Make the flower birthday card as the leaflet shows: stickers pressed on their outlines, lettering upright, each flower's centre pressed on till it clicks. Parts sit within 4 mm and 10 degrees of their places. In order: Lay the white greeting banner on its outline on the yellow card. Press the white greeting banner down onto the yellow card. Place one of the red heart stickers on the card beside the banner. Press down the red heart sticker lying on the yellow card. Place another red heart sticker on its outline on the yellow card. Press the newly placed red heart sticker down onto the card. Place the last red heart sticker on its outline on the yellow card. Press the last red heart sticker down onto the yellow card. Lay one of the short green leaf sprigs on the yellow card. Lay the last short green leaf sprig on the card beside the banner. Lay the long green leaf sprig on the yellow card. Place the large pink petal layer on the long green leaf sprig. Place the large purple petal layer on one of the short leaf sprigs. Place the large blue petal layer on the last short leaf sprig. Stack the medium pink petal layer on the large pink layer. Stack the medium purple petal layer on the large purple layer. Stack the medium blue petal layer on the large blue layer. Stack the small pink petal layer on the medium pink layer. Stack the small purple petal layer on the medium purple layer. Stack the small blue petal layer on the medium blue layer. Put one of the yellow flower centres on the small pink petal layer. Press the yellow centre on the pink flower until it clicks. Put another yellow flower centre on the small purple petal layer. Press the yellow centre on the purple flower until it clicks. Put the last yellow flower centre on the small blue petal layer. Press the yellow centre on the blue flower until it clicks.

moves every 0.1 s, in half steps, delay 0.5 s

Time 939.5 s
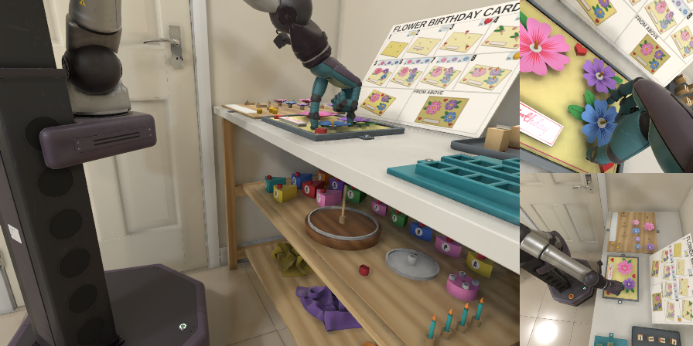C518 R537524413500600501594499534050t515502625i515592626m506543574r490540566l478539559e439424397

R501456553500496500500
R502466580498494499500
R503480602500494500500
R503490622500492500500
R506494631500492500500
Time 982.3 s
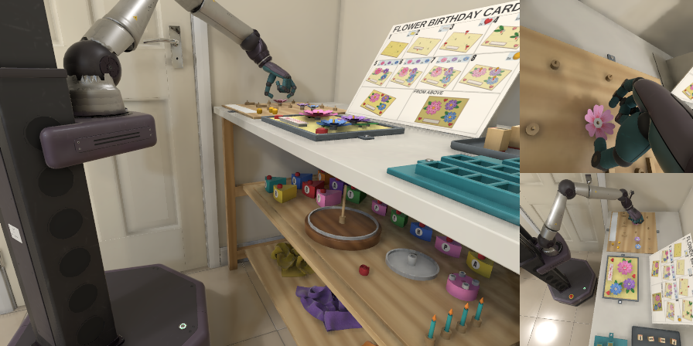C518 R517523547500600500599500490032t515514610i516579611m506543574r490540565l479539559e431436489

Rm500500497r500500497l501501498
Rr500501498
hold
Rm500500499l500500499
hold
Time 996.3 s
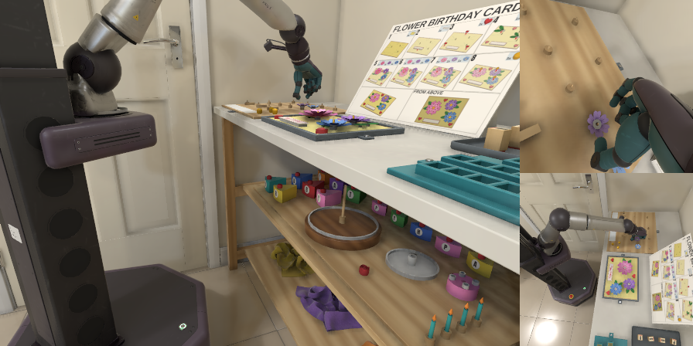C518 R535521512500600500558500581032t516514608i515579610m506544574r490540566l479539560e461431436

Rm500500497r500501498l500501498
Rr500501498
R498500499
Rm500500499l501500499
hold
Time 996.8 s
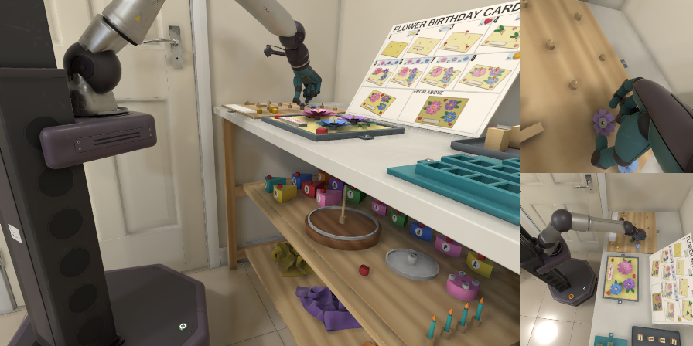C518 R535525513500600500558500581028t516517608i516577610m506544571r490540563l478539557e463432436

hold
Rt501500498i501498498m500500506r500499505l500499504
Rt501501498
Rt500503499
Rt500505500i500495500
Ri500495500
Ri500495500
Ri501495500
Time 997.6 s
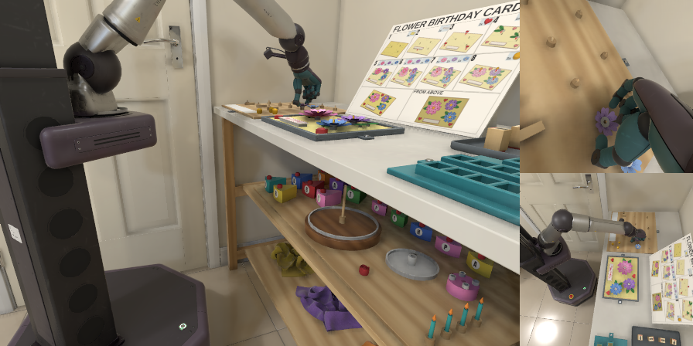C518 R535526512500600500558500581027t516518607i516576608m506543572r490540564l479539557e463432436

Rt500498499i500498499m500500499
Rt500499499m500500497r500500498l500500498
Rt500503499i500497499r500500497
Rt500503500m500500497l501500497
Rm500500497r500500497l501501498
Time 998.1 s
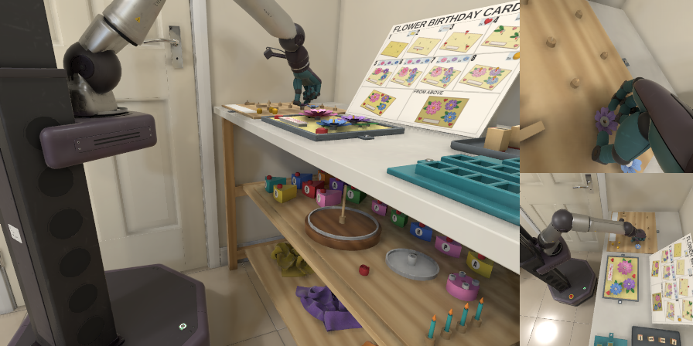C518 R535526512500600500558500581020t516522607i517570608m506544574r490540566l479539559e463432436

Rr500501498
Rt500501499m500500498l500501499
Rr500501499
R498496499
R498492499
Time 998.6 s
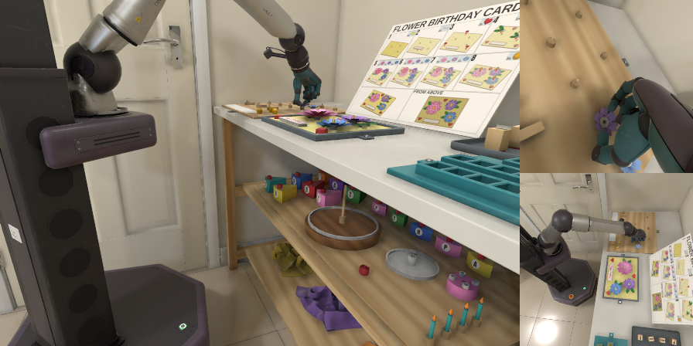C518 R535526512500600500558500581019t516522607i517569608m506544570r490540563l479539556e463432436

R498482499
R498472499
R500462489500502500500
R504454471500506500500
R510458448500510500500
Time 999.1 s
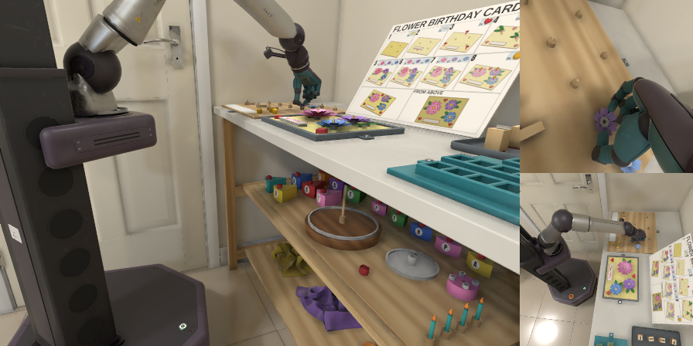C518 R535526512500600500558500581019t517522606i517569608m507544568r490541561l479540555e463432436

R514470423500514500500
R522484400500520500500
R525492384500524500500
R527498374500526500500
R527498370500526500500
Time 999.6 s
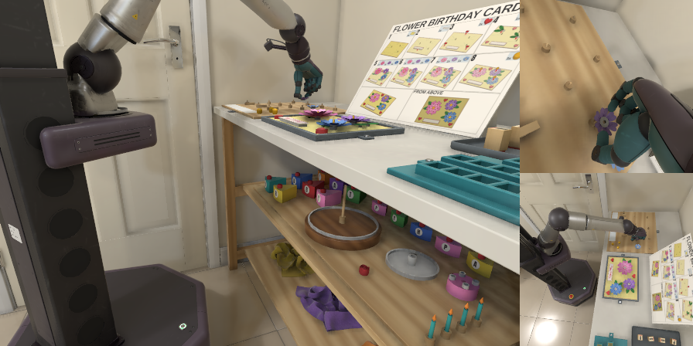C518 R535518508500600500561500579019t517522606i517569608m507544568r491541561l479540555e459429434

R528500368500526500500
R528498368498526499500
R528498366498526499500
R528498368498526499500
R528500368500528500500e489502456
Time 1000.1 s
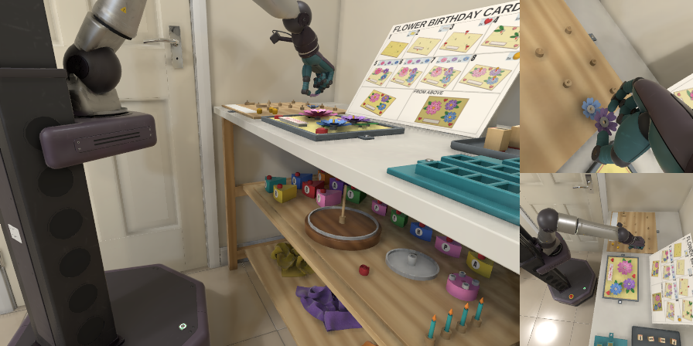C518 R541517484500600500573500568019t517522606i517569608m507544568r491541561l479540555e454425425

R528500368500528500500
R526502372500526500500
R524508382500524500500
R520516400500520500500
R516526420500516500500
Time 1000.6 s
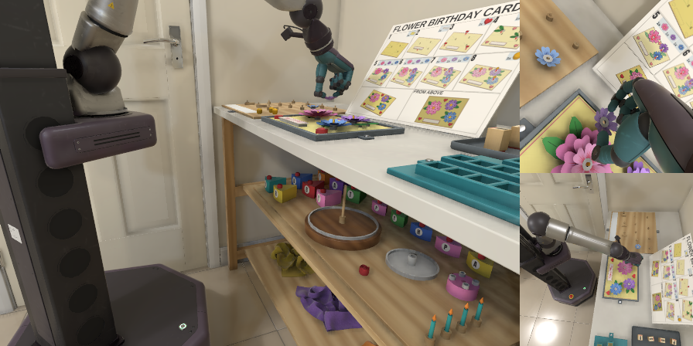C518 R547517456500600500585500552019t517522606i517569608m507544568r491541561l479540555e450424416

R511524446498512499500
R504516471
hold
hold
hold
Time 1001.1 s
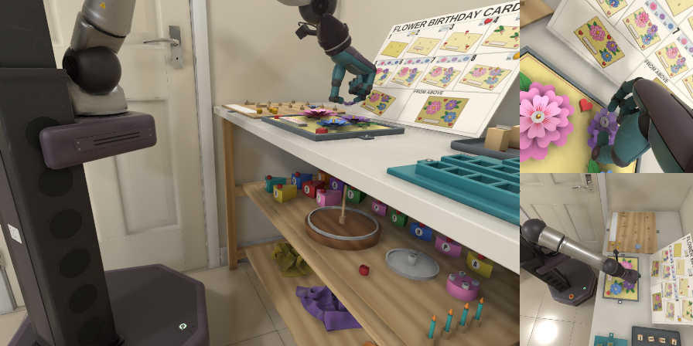C518 R552519432500600500593500537019t517522606i517569608m507544568r491541561l479540555e450426408

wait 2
R499502502500498500500
R501506503
R501512503
R499514502
R498514499
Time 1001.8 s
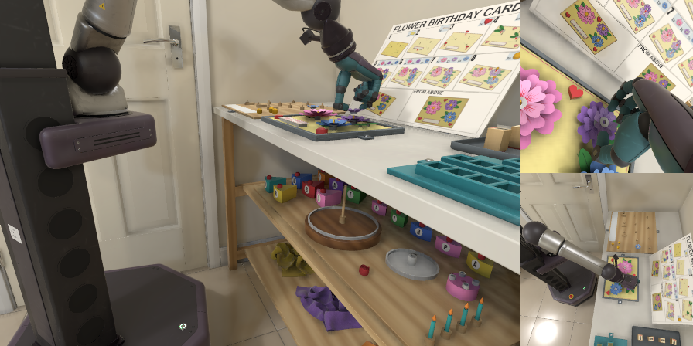C518 R553522428500600500594500534019t517522606i517569608m507544568r491541561l479540555e451427408

R498510499
hold
hold
hold
Rt500501500
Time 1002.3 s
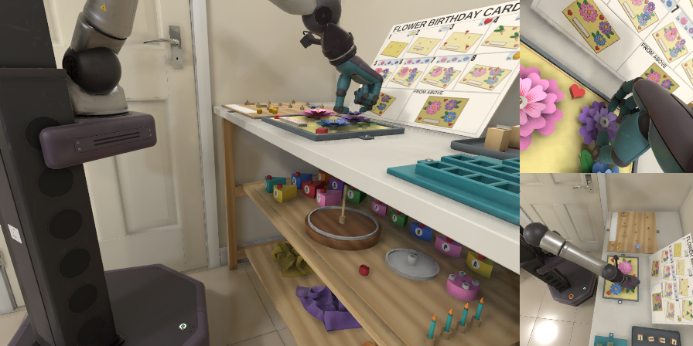C518 R553524429500600500594500535019t517522606i517569608m507544568r491541561l479540555e453428407

Rt500501500i500499500
Rt500499500i500501500
Rt500496500i500503500
Rt499494501i500505500
Rt499496500i499506500m500500503r500500502l500500502
Rm500500504r500499503l500499503
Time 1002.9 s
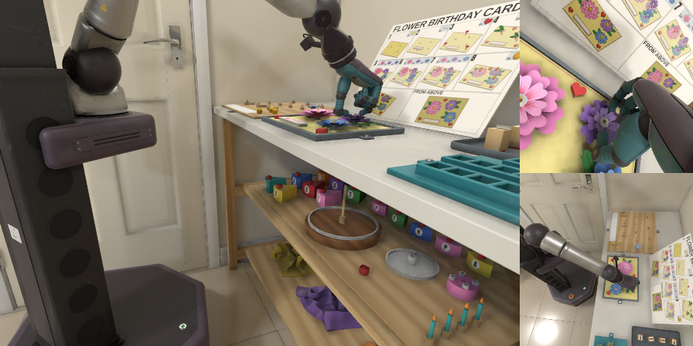C518 R553525428500600500594500535019t517522607i517569608m507544568r491541561l479540555e453428407

Rt500500499m500500504
Rm500500503r499500502l500499502
R497496501r500500502
R497494501r500500502l500500501
R497492501
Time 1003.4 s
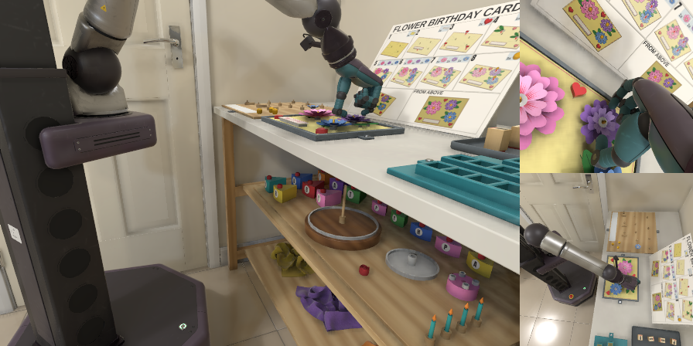C518 R553525428500600500594500535028t516517607i516576608m507544571r491541563l479540557e453428407

R497490501
R498486499
R498482499
R498474499
R498470504
R495468517500502500500
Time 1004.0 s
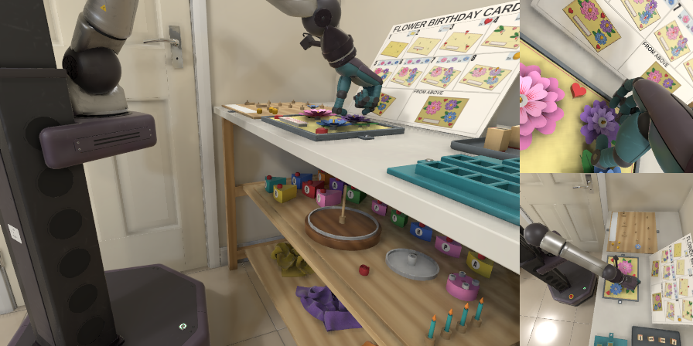C518 R553524429500600500594500535028t516517606i516577608m506544574r490540566l478539559e452428407

R491472535502506501500m500500501
R486480562500512500500
R483490584500516500500
R478496604500520500500
R475498616501522498500
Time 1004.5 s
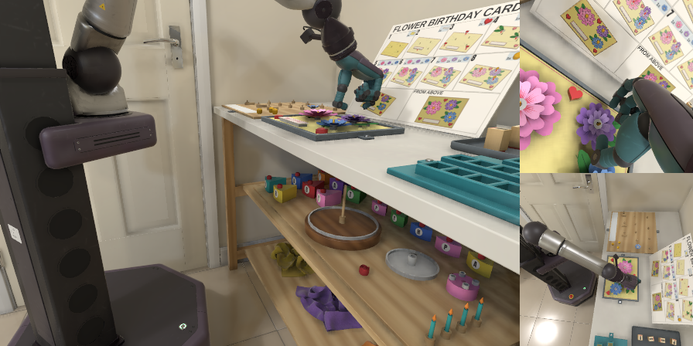C518 R553520429500600500594500535028t516517606i516577608m506544574r490540566l478539559e450426408

R473498621501524498500
R474496624500524500500
R474496624500524500500
R476496625500526500500
R475498627498526499500
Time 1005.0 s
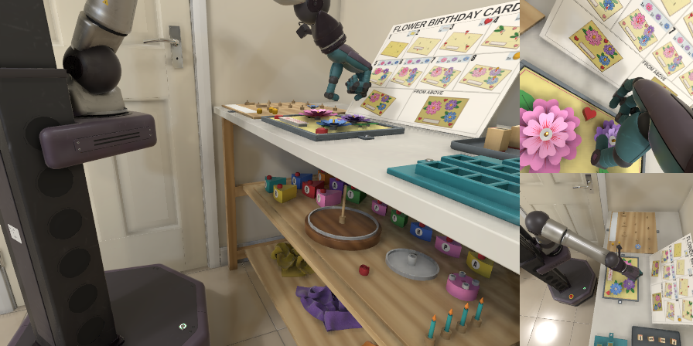C518 R550517445499600500597501525028t516517606i516577608m506544575r490540566l478539559e448421424

R474498624498524499500
R474502618500522500500
R477506606501520498500
R480518585500518500500
R484524565500514500500
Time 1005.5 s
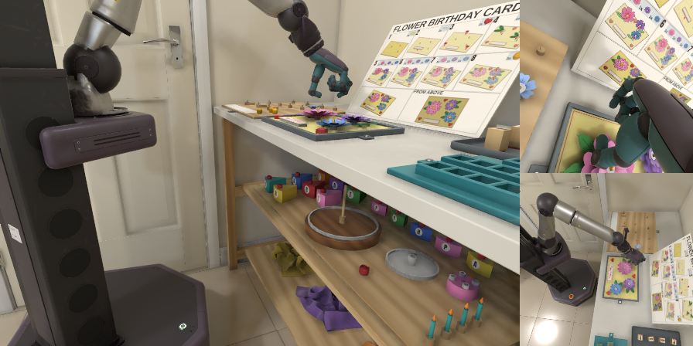C518 R545517471500600501600500507028t516517606i516577608m506544575r490540566l478539559e444420449

R492518538
R496510518
R498502504
hold
hold
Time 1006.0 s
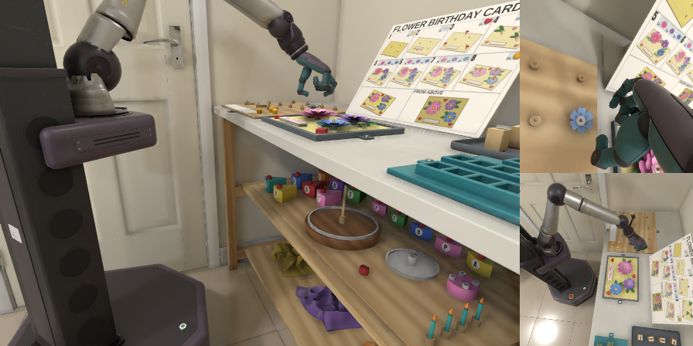C518 R541519494500600500600500491028t516517606i516577608m506544575r490540566l478539559e440425467

R500506496
R503512493
R503520493
R502522495
R499522497
R499518497
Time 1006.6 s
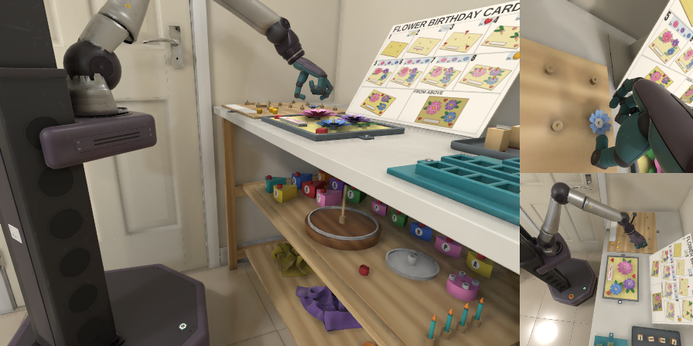C518 R540521498500600500599500489028t516517606i516577608m506544575r490540566l478539559e440426469

hold
hold
R498500499
hold
hold
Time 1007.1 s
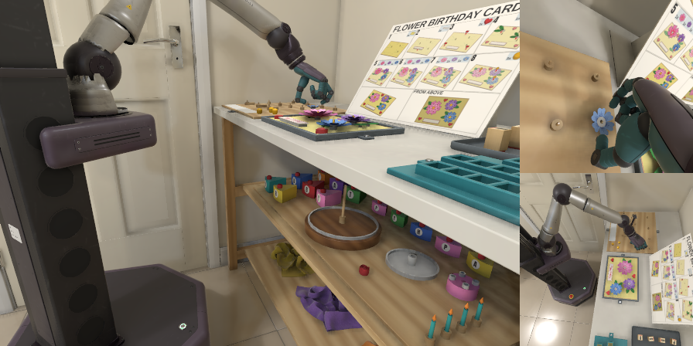C518 R541525497500600500599500489028t516517606i516577608m506544575r490540566l478539559e442428470

Rt501505500i501495500
hold
Ri501495500
Rt500502500i500495500
Ri500495500
Ri500500499
Rt500499499i501498498m500500499r500500499
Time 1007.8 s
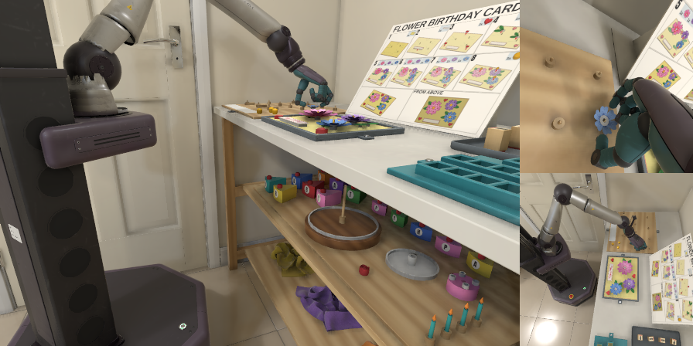C518 R541526497500600500599500489024t516520606i516574608m506544575r490540566l478539559e442428470

Rm500500497r500500497l501500498
Rt500501500i501496500
Ri500496500m500500497r500500497l501500497
Rm500500497
Ri500496499m500500497r500501498l500501498
hold
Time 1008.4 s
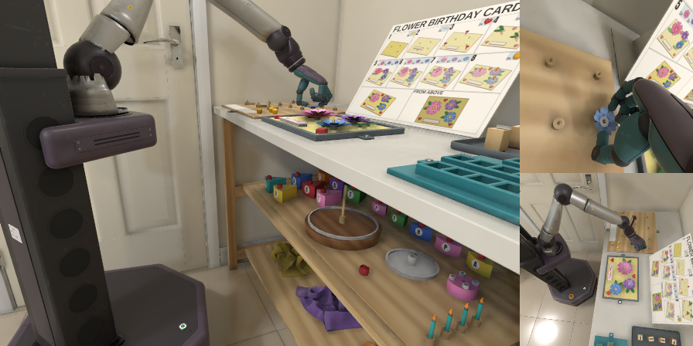C518 R541526497500600500599500489020t517522606i517570607m506544574r490540566l478539559e442428470

hold
R498496499t500501499
R498488499
R498478499
R498466495
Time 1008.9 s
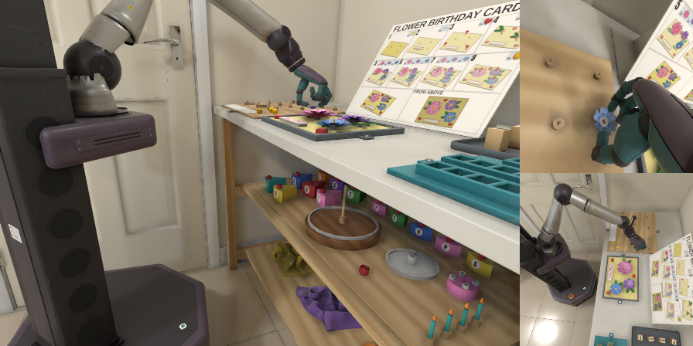C518 R541526497500600500599500489019t517522607i517570608m507544569r491541561l479540555e442428470

R497458481501502498500e489482475
R498454460500506500500
R497464433500512500500
R496476411500518500500
R496490389500522500500
R495496378500524500500
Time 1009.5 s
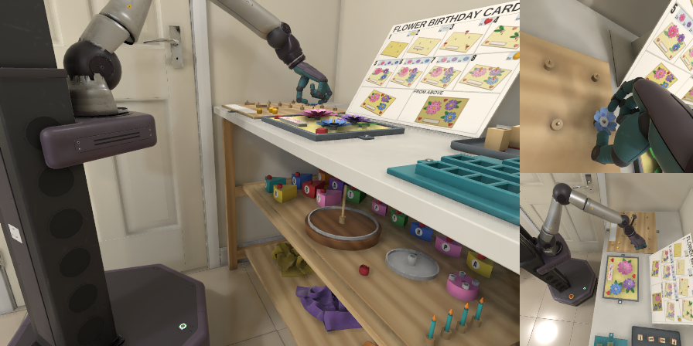C518 R541522497500600500599500489019t517522607i517569608m507544569r491541561l479540555e441426468

R494498370500526500500
R493498366500526500500
R493498366500528500500
R493500366500528500500
R493500368498526499500
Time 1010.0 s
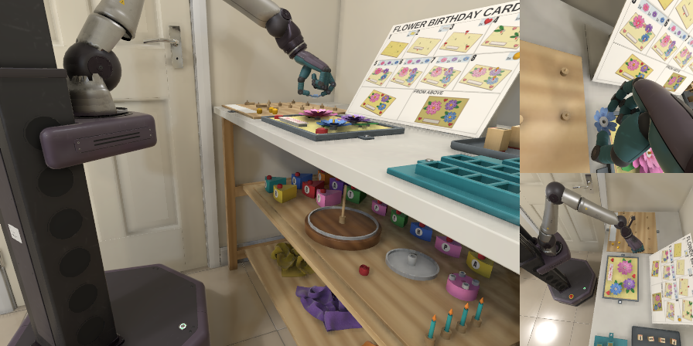C518 R540517480500600500598500478019t517522607i517569608m507544569r491541561l479540555e438421461

R492498365497526501500
R492498365499526502500
R493500368500526500500
R494506375500526500500
R493512388498522499500
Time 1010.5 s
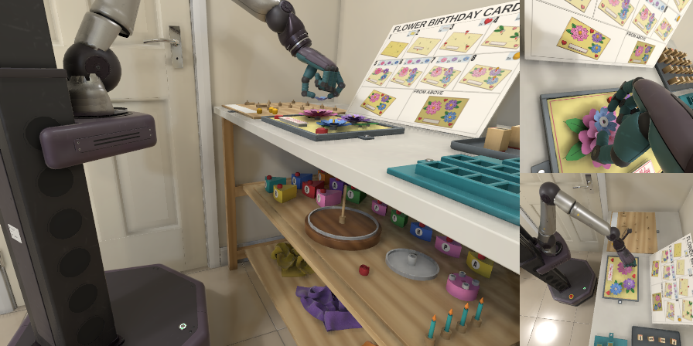C518 R539517452500600501591500459019t517522607i517569608m507544569r491541561l479540555e437419455

R495522408498518499500
R496526430500514500500
R497520457
hold
hold
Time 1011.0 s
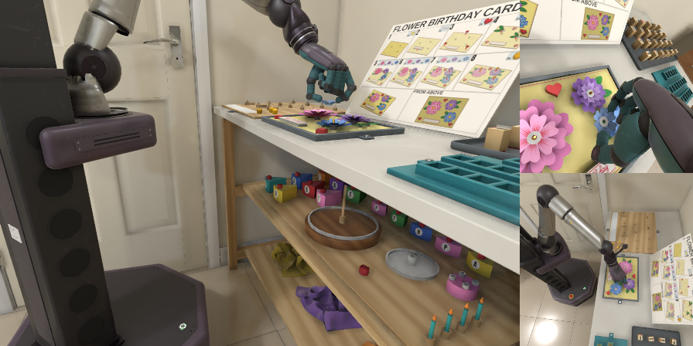C518 R537517424500600500582500442019t517522607i517569608m507544569r491541561l479540555e440419450

R498500499
hold
hold
R500500500500498500500
R500504500500496500500
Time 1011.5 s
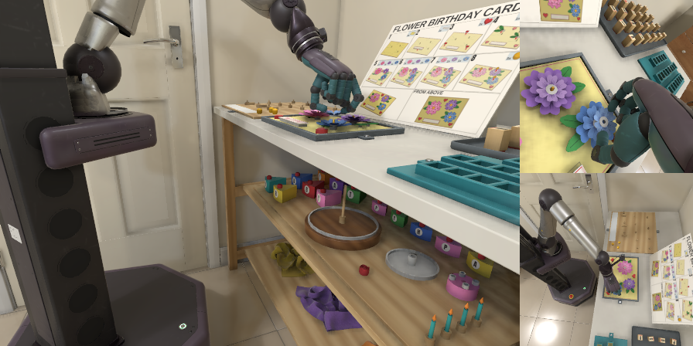C518 R537521412500600500577500436019t517522607i517569608m507544569r491541561l479540555e443420448

R500506500
R500508500
R500510500
R500512500
R498512499
R498510499
hold
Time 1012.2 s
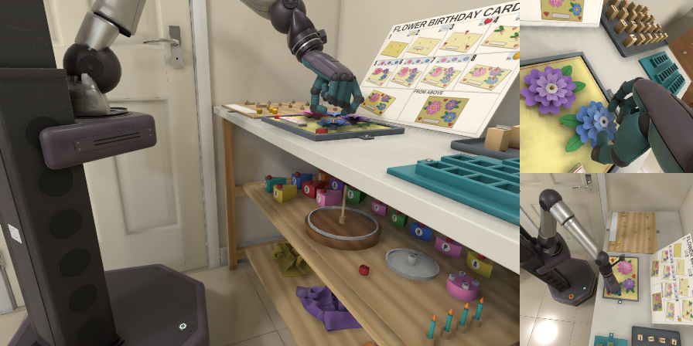C518 R537522412500600500578500438019t517522607i517569608m507544569r491541561l479540555e444420448

hold
hold
hold
Rt499500500i500499499m500500501r499500501l500499501
Rt499497500i499503499m500500504r499500502l500499502
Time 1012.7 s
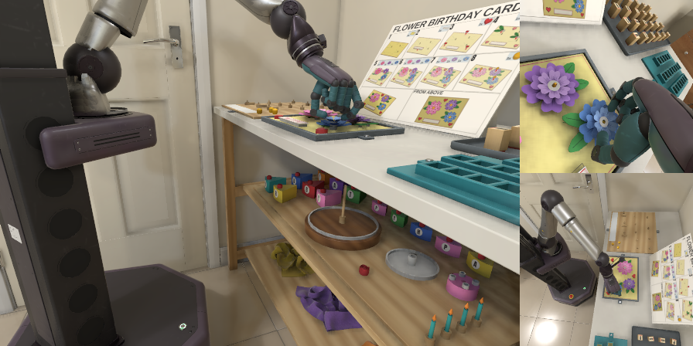C518 R537525412500600500578500438019t517522607i517569608m507544569r491541561l479540555e445421449

Rt498495500i499507499m500500505r500498503l500499504
Rt499496500i499507500m500500504r500499503
Rt500498500r500500502
Rr500500502
R498496499r500500501
R498494499
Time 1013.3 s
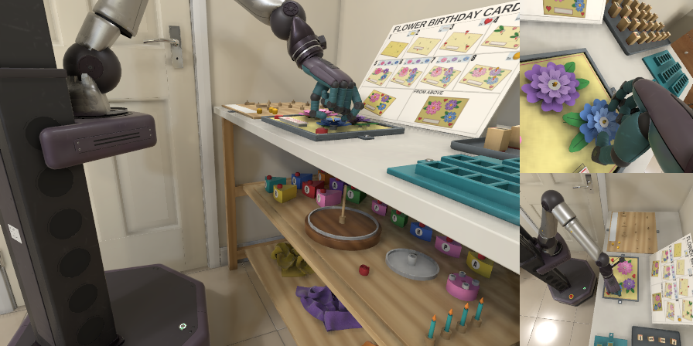C518 R537525412500600500578500438023t516520607i517572607m507543572r490540563l479539557e445421449

R498492499
R498490499
R497486501
R497482501e490492489
R498474499
R499468497
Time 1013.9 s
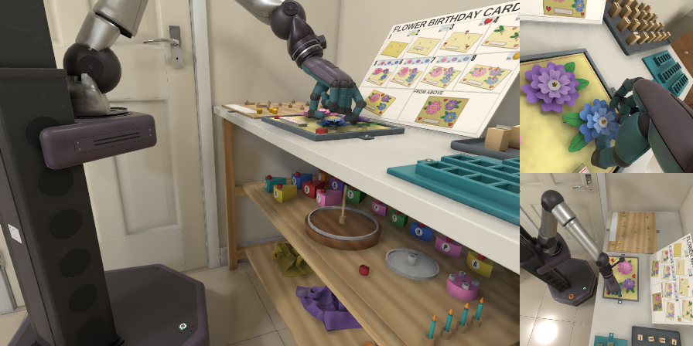C518 R537524412500600500578500438028t516518607i516577608m506543574r490540566l478539559e445421448

R499458497
R498452499
R497460501
hold
hold
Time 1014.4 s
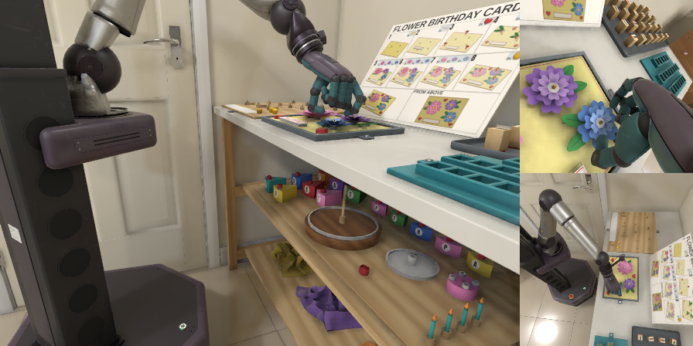C518 R537521412500600500578500438028t516518607i516577608m506543574r490540566l478539559e442419447

hold
hold
Rt501499501i500501502
Rt502495508i499507510
Rt502486515i498517516
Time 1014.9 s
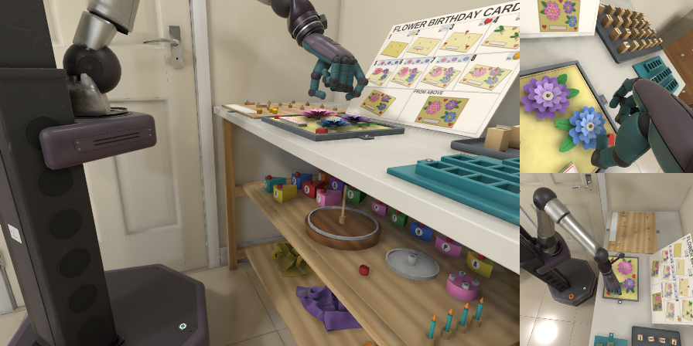C518 R537514412500600500578500438028t516518607i516577608m506543574r490540566l478539559e439417445

Rt498477515i499522513
Rt499477508i501516506
hold
Rt499494499i500505499
Rt499498499i500503499
hold
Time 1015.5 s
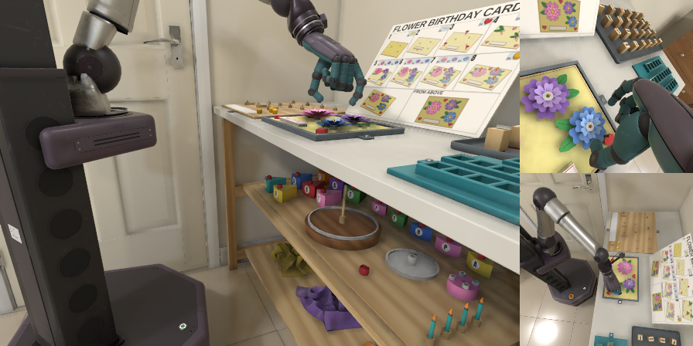C518 R537514412500600500578500438051t517503622i514595624m506543574r490540566l478539559e439417445

Rt499507501i500496501
R494500515501498498500t500517501i500484501
R485500533501496498500t500516501i500484501
R473498560500494500500t500513500i500487500
R465498585500492500500t500513500i500487500
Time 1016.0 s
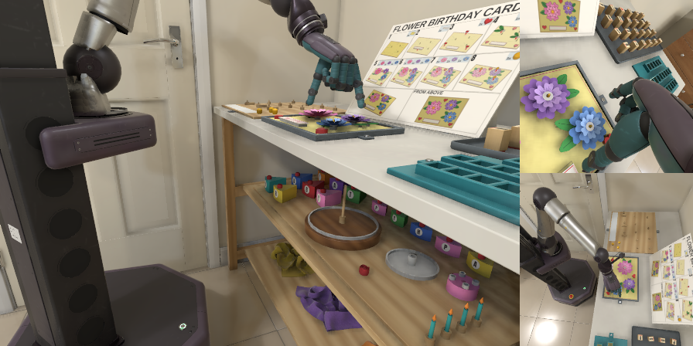C518 R537514412500600500578500438071t515489623i515605624m506543574r490540566l478539559e439417445

R456498605500490500500t500515500i500487500
R450500618500488500500t500513500i500488500
R448498623500488500500t500510500i500489500
R448498628500488500500t500507500i500495500
R448498628500488500500t500502500i500495500
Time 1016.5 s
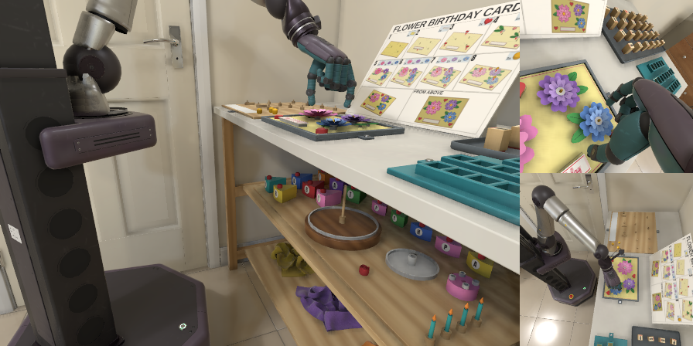C518 R534514421500600500580500440040t515509624i515584625m506543574r490540566l478539559e435416448

R447500630500486500500t500498500i500499500
R446500627499486502500t500502499i500495499m500500499r500501499l500500499
R446500627501488503500t500502500i500499500m500500501r500501500l501500500
R449508620502488501500t500504499i500497499m500500499
R453516611502490501500t500503500i500497500m500500498r500500498l500500498
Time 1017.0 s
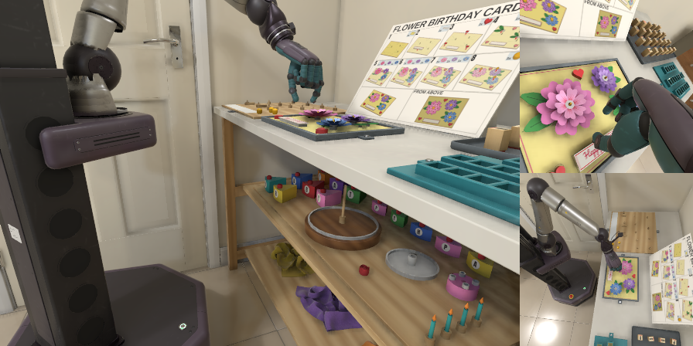C518 R523513448501600500585499447017t515525624i515570625m507543574r490540566l478539559e424414454

R462524591500492500500t500501500i500499500m499500500r500499500l500500501
R472528569500494500500t500502500i500498500m500500499r500500499l500500499
R482522540t500498500i500502500m500500502r500500502l500500501e504506517
Rl500500501
R496502505502498501500
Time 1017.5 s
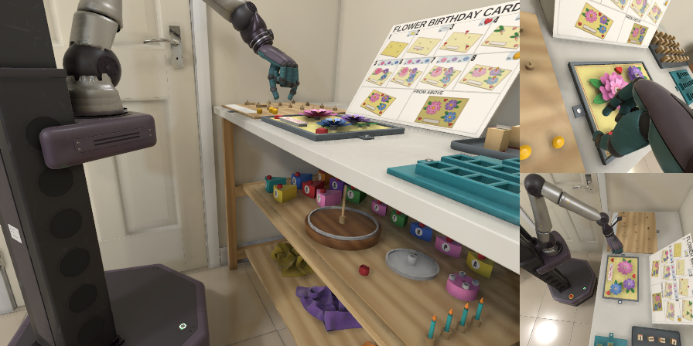C518 R513515475500600500589500455013t515527624i515566625m507543573r490541565l479539559e417414458

R500500500
hold
hold
R501506494
R500512489
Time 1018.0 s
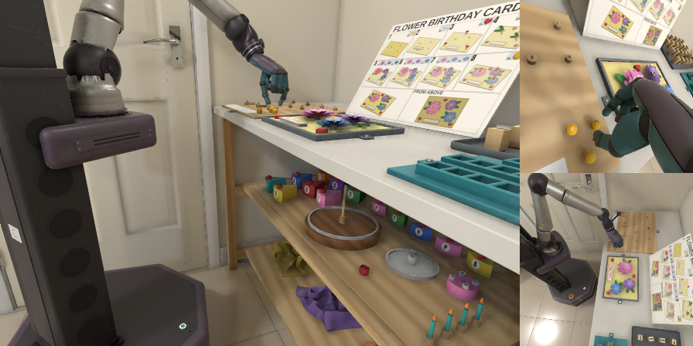C518 R509519484500600500591500458015t515526624i515567625m506543574r490540566l478539560e417415462

R500520489
R499522493
R499522497
R499518497
hold
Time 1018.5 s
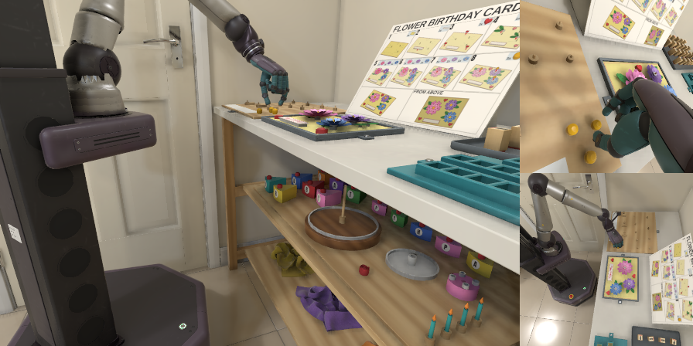C518 R509520484500600500591500458015t515525624i515567625m506543574r490540566l478539560e418415462

R501504498
hold
hold
hold
hold
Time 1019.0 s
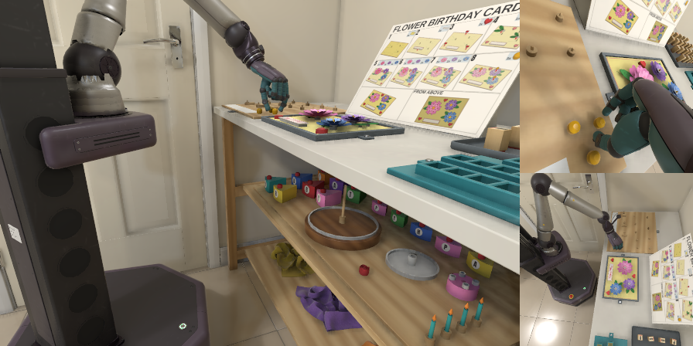C518 R509524483500600500591500458015t515525624i515567625m506543574r490540566l478539560e419417465

hold
hold
R499498497
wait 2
Rt500504500i500497500
hold
Ri500497500
Rt500503500i500497500
R501500498t500503500i500497500
Ri500497500
Rt500503500i500497500
Ri500496500
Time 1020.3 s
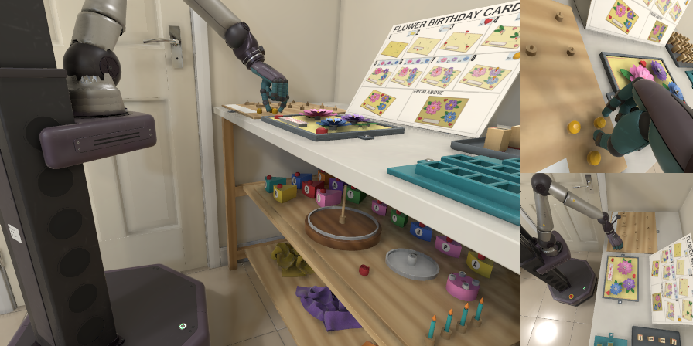C518 R509524483500600500591500458010t515529624i516564625m506543574r490540566l478539560e419417465

Rt500499500i499500500
Rt500503499i500497499m500500499r500500499l501500499
Rt500508498i501493498m500500497r500500497l501500497
Ri501493498
Ri501493498m500500497r500500497l501500497
Rt501507498i501492498m500500497r500500497l501500497
Rm500500497r500500497
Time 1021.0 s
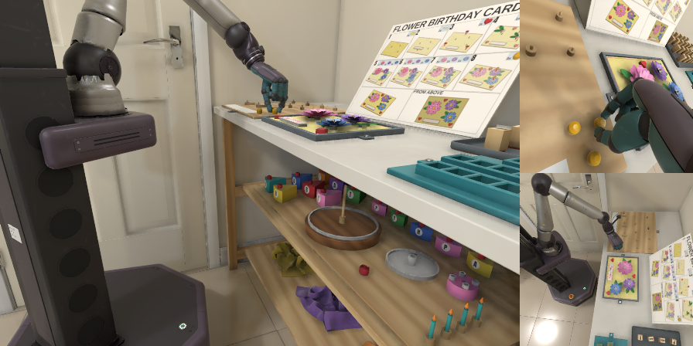C518 R509524483500600500591500458006t515531624i515561625m506543574r490540566l478539560e419417465

Rm500500497r500500497l500500498
Rt501508498m500500497r500500497l500500498
hold
R499498497m500500497r500501498l500501498
R499494497
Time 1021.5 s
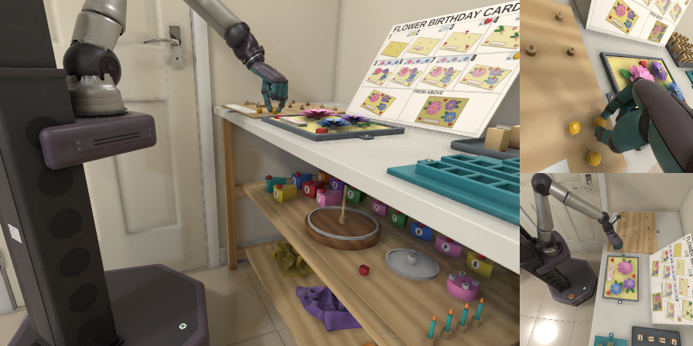C518 R509524483500600500591500458004t515533624i516560625m507544570r490540562l479539555e419417465

R499488497
R499478497m500501498r499501499l500501499
R501468498
R509460489
R520454474r500501499l500501500
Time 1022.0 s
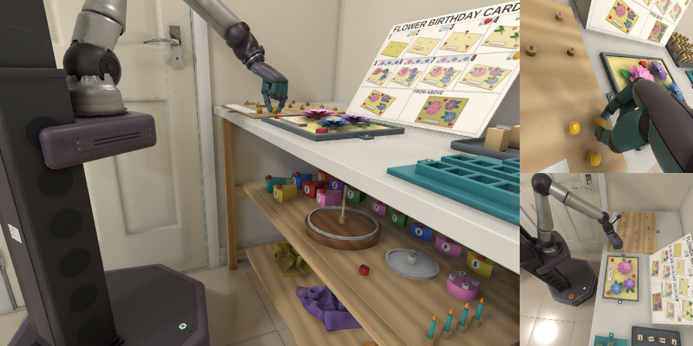C518 R509524483500600500591500458004t515533624i516560625m507544565r491541558l479540552e419417465

R535454456
R547460442
R557472429
R565486422
R569494417
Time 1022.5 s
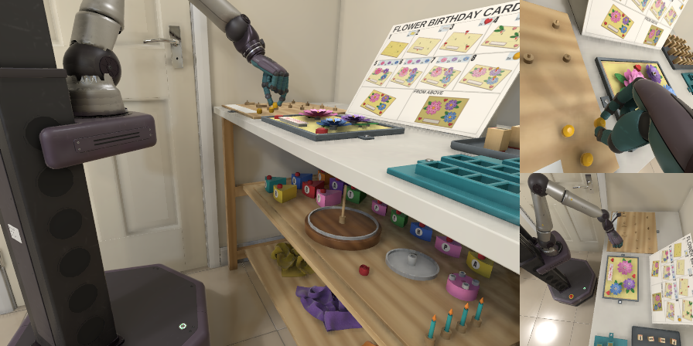C518 R511517481500600500591500458005t515533624i516560625m507545563r490542557l478541551e418415461

R570500415
R566508420
R559516425
R548524440
R535528454
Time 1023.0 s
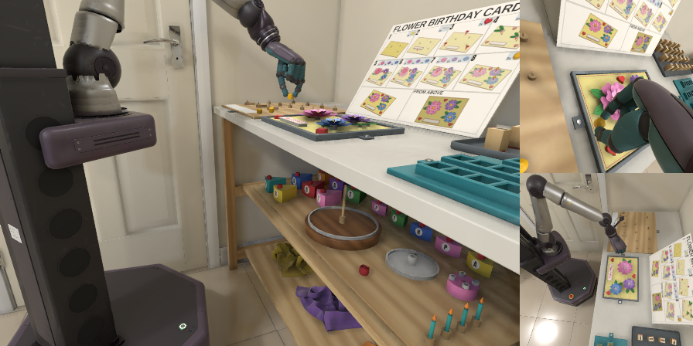C518 R523512467500600500591501458005t515533624i516560625m507545563r490542556l478542551e423415457

R520520474
R508510486
hold
hold
hold
